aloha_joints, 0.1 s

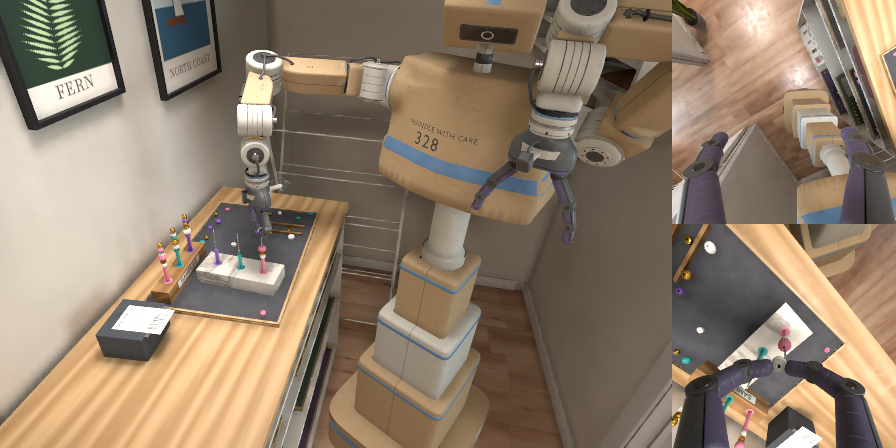R joints 99 47 -113 98 -73 3 69, 391 -354 181, 0 0 -100, 32 95 0, 10, tips 0 -19 130, 0 8 131. L joints 145 29 -112 107 -84 46 -109, 334 238 456, 0 0 -100, 0 -100 0, 126, tips 0 75 146, 0 -74 147. Torso joints 669. Base. Camera 978 363 806, -66 -52 -54, -64 77 4
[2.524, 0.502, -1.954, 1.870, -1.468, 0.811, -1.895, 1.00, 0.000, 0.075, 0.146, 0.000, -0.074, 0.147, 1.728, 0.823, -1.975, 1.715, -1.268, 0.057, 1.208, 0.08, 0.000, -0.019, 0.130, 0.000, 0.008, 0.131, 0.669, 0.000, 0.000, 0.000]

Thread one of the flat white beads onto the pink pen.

[2.524, 0.502, -1.953, 1.870, -1.468, 0.811, -1.895, 1.00, 0.000, 0.075, 0.146, 0.000, -0.074, 0.147, 1.721, 0.823, -1.974, 1.707, -1.260, 0.057, 1.201, 0.00, 0.000, -0.016, 0.129, 0.000, 0.005, 0.130, 0.669, 0.000, 0.000, 0.000]
